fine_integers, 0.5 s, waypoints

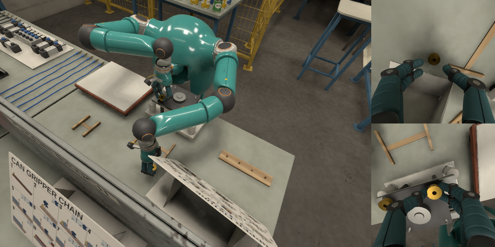R 369 54 160, 2 -1 -100, -39 -92 0, 19, tips 0 -17 144, 12 18 146, -12 18 146. L 627 148 48, -1 8 -100, -99 -11 0, 38, tips 0 28 145, 12 -27 146, -12 -28 146. Base. Camera 914 345 765, -59 -18 -79, -40 91 8
36922,5374,15957,30688,-6272,321,1855,0,-1746,14440,1151,1823,14593,-1152,1815,14560,62721,14758,4806,-23045,20564,990,3820,0,2802,14521,1151,-2678,14610,-1152,-2779,14633,0,0,0

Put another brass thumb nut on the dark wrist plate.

36914,5390,15600,30687,-6264,310,370,0,-102,13735,1152,482,14132,-1152,641,14182,62758,14756,4840,-23043,20564,987,3845,0,2777,14515,1151,-2666,14602,-1151,-2792,14631,-4,-7,1
